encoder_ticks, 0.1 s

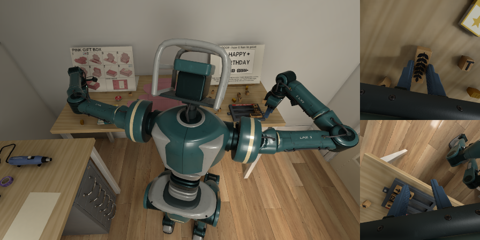R joints 121 82 -102 121 -76 103 -19, 341 -359 147, 1 0 -100, -86 50 0, 42. L joints 100 86 -101 51 -89 89 -91, 322 729 41, -1 1 -100, -82 -57 0, 25. Torso joints 275. Base. Camera -415 -70 801, 67 17 -72, 23 -97 -1
3424,2980,890,3426,1179,3225,1827,42,3184,3027,894,2624,1034,3065,1016,25,275,0,0,2048

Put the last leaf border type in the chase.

3425,2980,890,3426,1179,3225,1827,42,3228,3034,935,2671,985,3135,1054,19,275,0,0,2048
